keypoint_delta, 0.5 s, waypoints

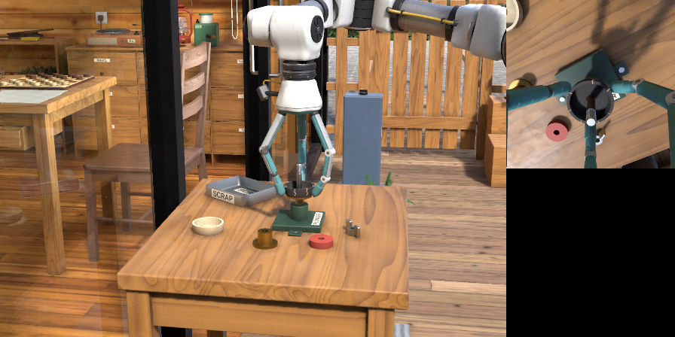R 79 403 1297, 0 100 0, 93 0 36, 56, tips 0 -35 199, 30 17 200, -30 17 199. Camera 1296, 0 27 96, 100 2 0

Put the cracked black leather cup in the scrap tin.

R500486500519501508482501494t500512497i484491496m515492496
